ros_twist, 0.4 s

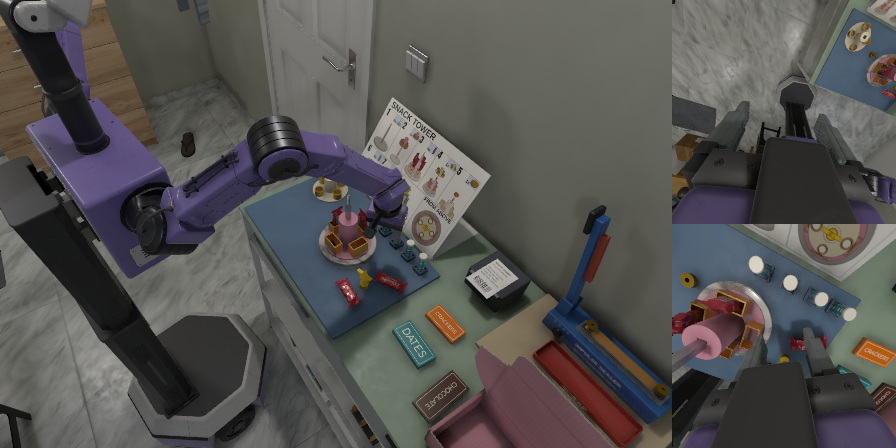R 538 -413 136, 13 7 -99, 45 -90 -1, 53. L 443 226 543, 0 0 -100, 0 -100 0, 94. Base. Camera -56 -882 1056, 43 48 -76, 74 -67 0

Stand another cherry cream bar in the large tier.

right_twist: {linear: {x: -0.021, y: -0.034, z: -0.022}, angular: {x: -0.01, y: 0.05, z: -0.74}}
right_gripper: {position: 0.053}
left_twist: {linear: {x: 0.000, y: 0.000, z: 0.000}, angular: {x: 0.00, y: 0.00, z: 0.00}}
left_gripper: {position: 0.094}
cmd_vel: {linear: {x: 0.000, y: 0.000}, angular: {z: 0.000}}
